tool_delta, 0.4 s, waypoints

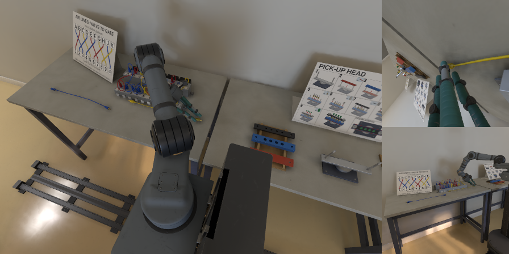R 28 765 607, 72 65 -26, -61 76 22, 29. Base. Camera 797, 0 82 57, 100 0 0

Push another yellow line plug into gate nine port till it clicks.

R500507507501500500497 B501500500
